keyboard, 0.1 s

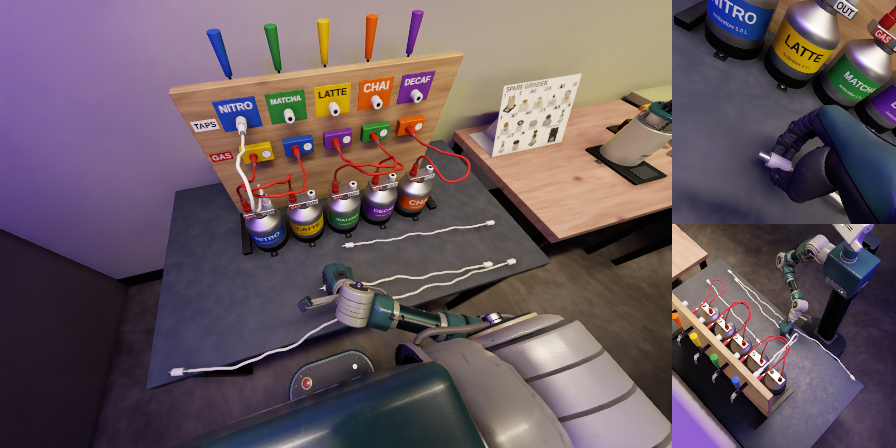R -23 671 222, -15 99 0, -15 -2 99, 12, tips 14 33 124, 23 60 125, 7 61 125, -10 43 56, -22 42 51. Base. Head -16 56. Camera 721, 0 83 56, 100 0 0

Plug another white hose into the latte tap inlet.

> r16 w5 k1 q1 j3 x12 thumb 0 -1 1 middle 0 1 0
